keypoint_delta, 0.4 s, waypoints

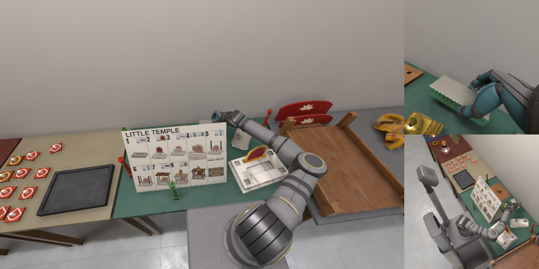R 61 654 614, -39 92 11, -3 -13 99, 39, tips 13 11 104, 17 62 105, 3 62 105. Base. Camera 717, 0 78 63, 100 0 0

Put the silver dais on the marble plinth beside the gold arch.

R636427413520506535514501504t501520497i500487497m500493498 B500500500
